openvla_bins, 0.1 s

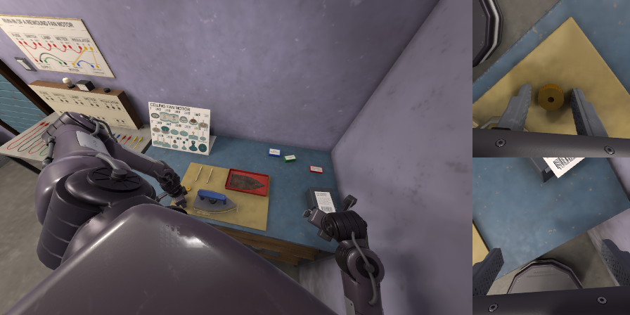R 307 244 575, 20 37 91, 81 46 -37, 110. L -287 239 849, 0 62 78, -53 -66 53, 44. Head 36 51. Camera 838, 0 -63 -78

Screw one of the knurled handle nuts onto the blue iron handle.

128 128 128 128 128 128 255 128 128 128 128 128 128 10 128 128
